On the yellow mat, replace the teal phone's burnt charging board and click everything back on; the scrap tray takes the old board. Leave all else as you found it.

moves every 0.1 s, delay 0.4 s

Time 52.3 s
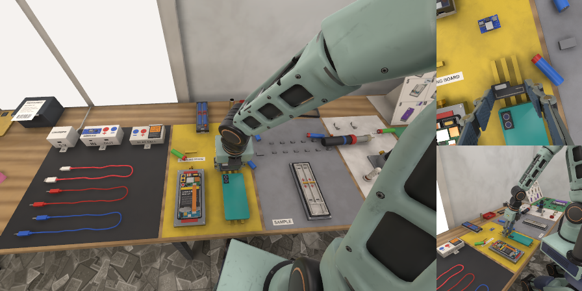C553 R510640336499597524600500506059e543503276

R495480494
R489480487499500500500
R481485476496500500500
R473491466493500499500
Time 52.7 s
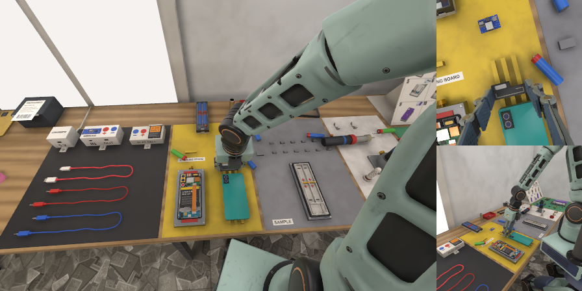C553 R510639336499597524600500506059e543503275

R470497462491500499500
R468499460491500500500e496500501
R469500461492500501500e497501503
R469501461493500500500e496502507
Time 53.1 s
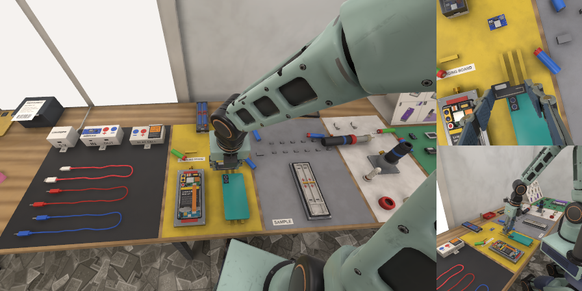C553 R505631330499598522600500506059e541500265

R470504462492500500500
R472507465492500500500
R481509476
R490510487498500501500
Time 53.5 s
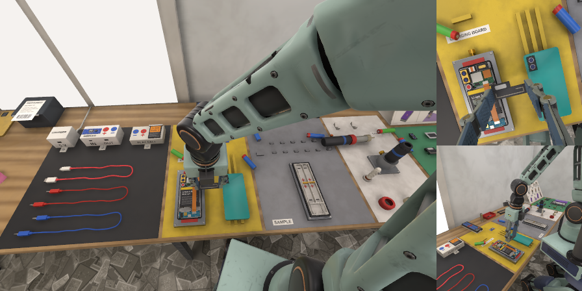C553 R490630311500600509600499506059e538500264

R496507495
hold
hold
hold
